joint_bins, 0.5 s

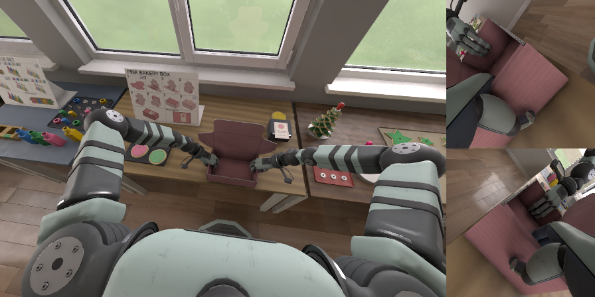R joints 94 38 38 96 2 -19 -116, 433 -121 47, 1 11 -99, 4 99 11, 4, tips 13 35 100, 18 51 104, 4 52 104, -10 53 101. L joints 92 29 36 90 4 -20 -116, 441 113 20, 1 0 -100, 4 100 0, 6, tips 14 -31 102, 18 -49 105, 4 -50 104, -10 -58 101. Torso joints 755. Base. Head 7 58. Camera 122 7 734, 52 7 -85, 12 -99 0

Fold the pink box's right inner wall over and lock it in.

124 115 125 121 135 139 132 0 126 118 134 128 134 131 128 131 129 128 128 128 127 127 128 126 128 126 128 0 128 128 128 128 128 128 128 128 128 128 128 128 128 128 128 128 128 128
